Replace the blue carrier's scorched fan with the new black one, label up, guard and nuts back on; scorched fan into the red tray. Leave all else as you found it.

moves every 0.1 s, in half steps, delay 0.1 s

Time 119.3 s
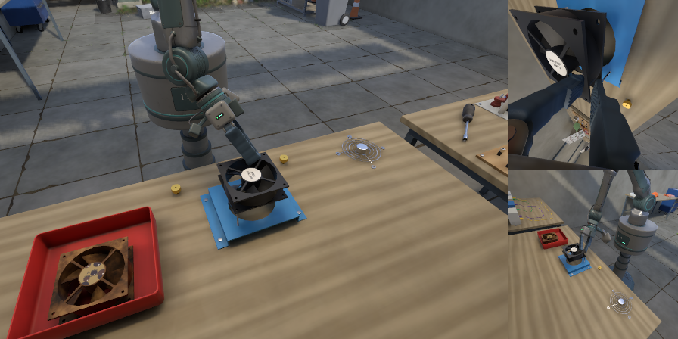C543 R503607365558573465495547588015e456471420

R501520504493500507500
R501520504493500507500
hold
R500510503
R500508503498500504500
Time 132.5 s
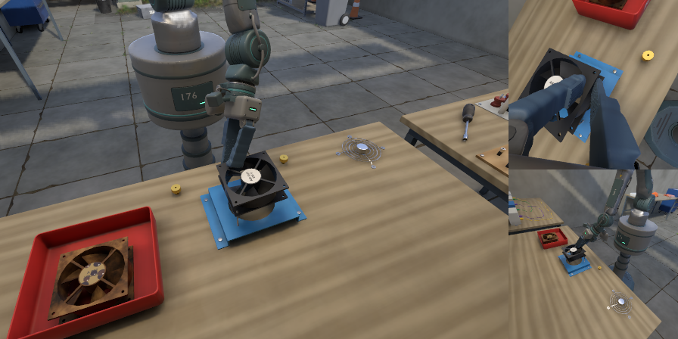C543 R487606358483581443446541574015e475469431

hold
R499494501493502498500
R500498503490502501500
R500500503489502502500
R500500503490500501500
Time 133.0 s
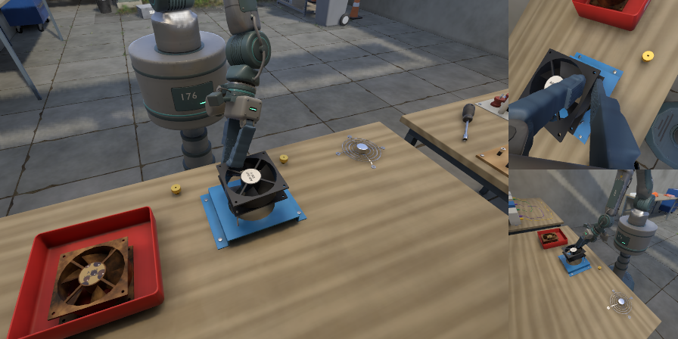C543 R487606358482579441446542573015e476470431

R500500503489500502500
R500502503487502503500
R500504503484502503500
R500504503486500502500
R500500503490500501500
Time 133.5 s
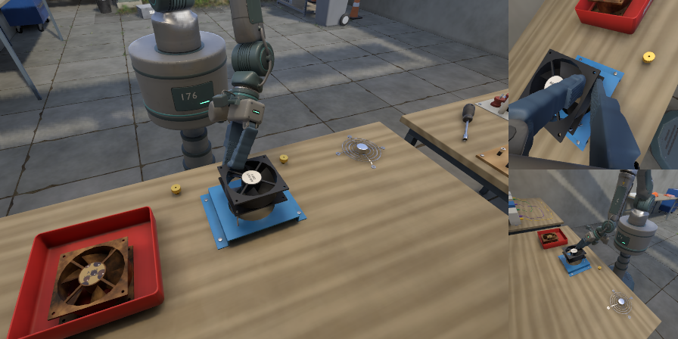C543 R488608359479572434445547569015e481473429

hold
hold
hold
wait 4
R500496500500498500511
hold
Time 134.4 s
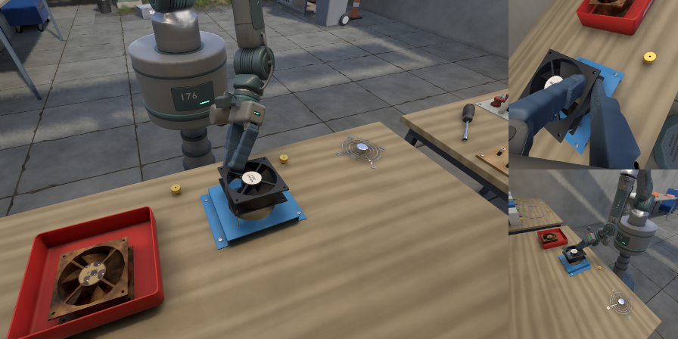C543 R488609359478570432444548567015e482475429

hold
hold
R499498501499500499500
hold
hold
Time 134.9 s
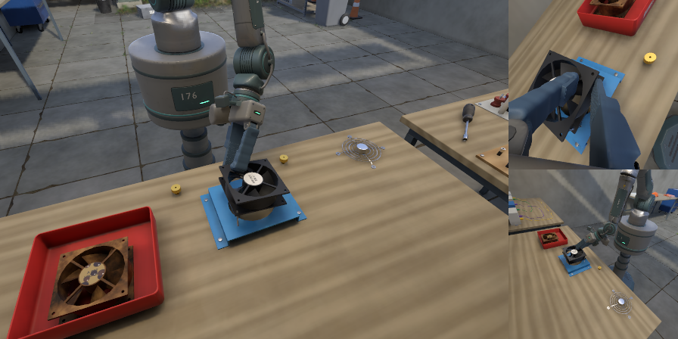C543 R488609359478570432444548567026e482475429

R498498504
R499496508
R499492511
R501486513
R500484516
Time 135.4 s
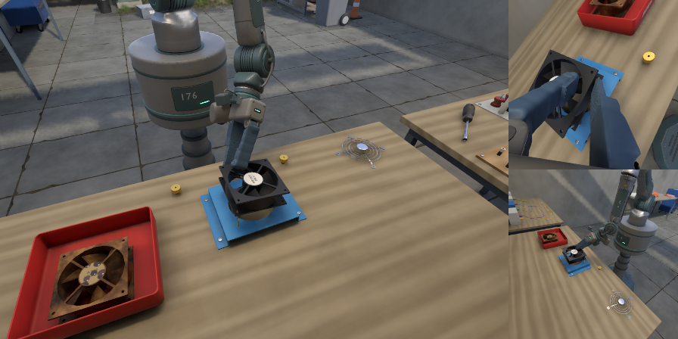C543 R488608360479570432444549567026e482474430

R501476510499506501500
R500462497498514504500
R498458486500524503500
R497462479503534500500
R499472472506538498500
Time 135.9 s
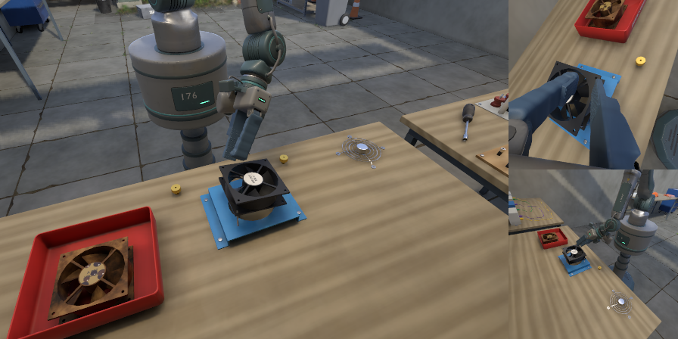C543 R488600360469569435453548574026e482470434

R499486466509540495500
R499498463512542489500
R501502462515542484500
R504502462518540478500
R505502463520538471500
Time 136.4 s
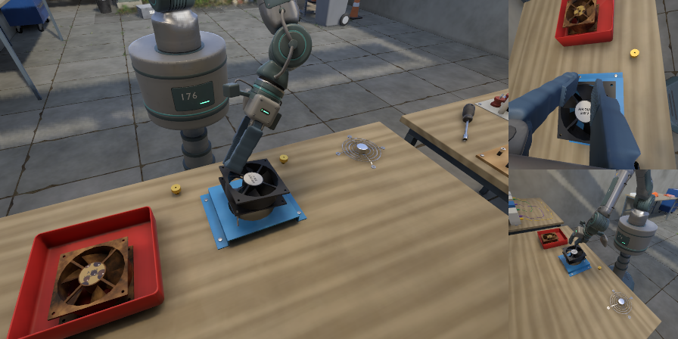C543 R489598350455579459488540591026e482475429

R506502462522536467500
R508502464522532462500
R511504464522528459500
R512502462521526454500
R511502464520522456500
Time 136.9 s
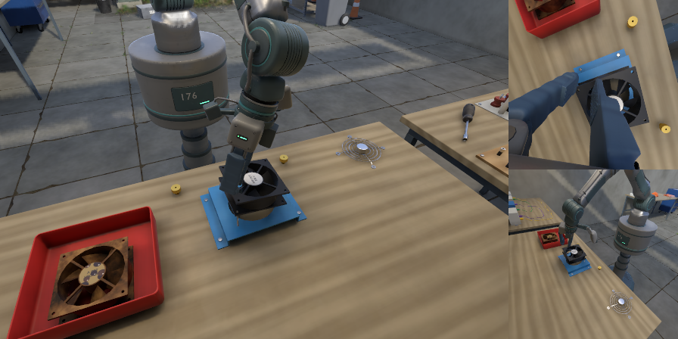C543 R492599339476597489527517595026e473482418

R509500468514518461500
R507500481509510474500
R505498493502504487500
R501498501
hold
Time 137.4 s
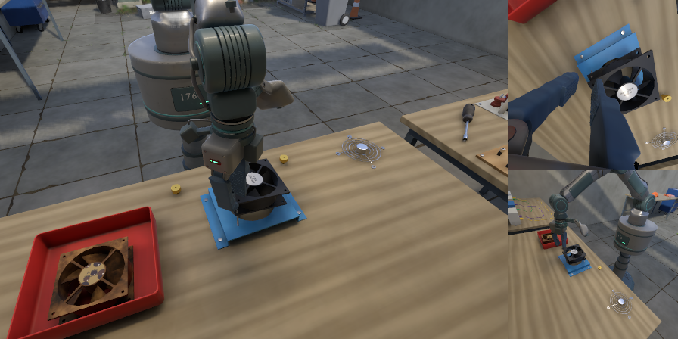C543 R494600333500600500539500592026e465487410

hold
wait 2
R501498504
hold
R500498503
hold
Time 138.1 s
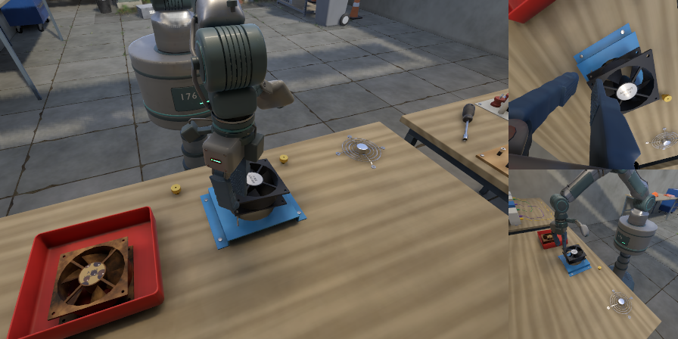C543 R494600333500600500539500592026e465487410

hold
R499506501
R499512501
R500516503
R501514501
R501514501
R499518501
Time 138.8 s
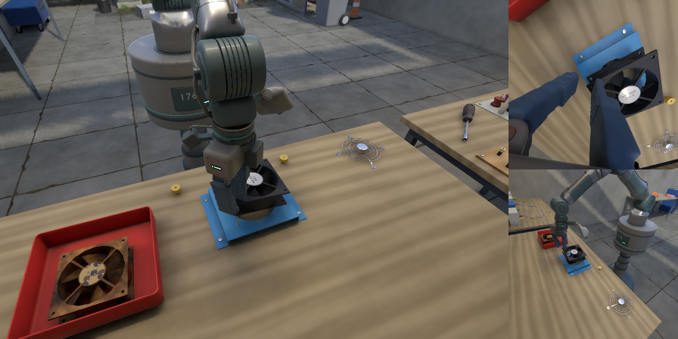C543 R494603333500600500540500592026e466489409

R500524500
R500524500
R500522503
R500522503
hold
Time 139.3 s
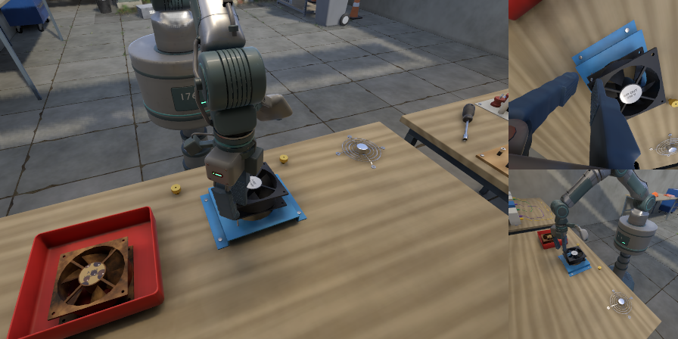C543 R494607333500600500539500592026e466491408

hold
hold
R500516506
R500524506
R500528506
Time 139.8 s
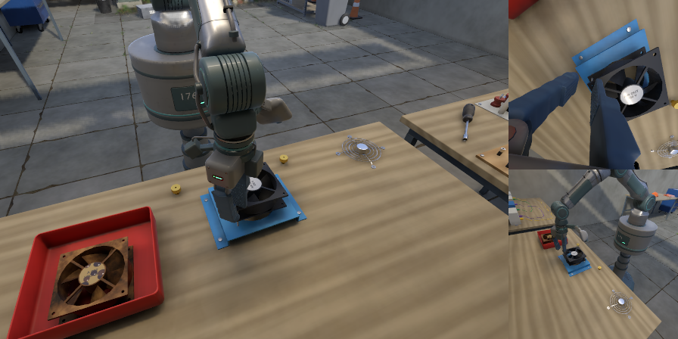C543 R494609333500600499539501592026e466492408

R500528506
R500528506
R500528506
R500528506
R498526507
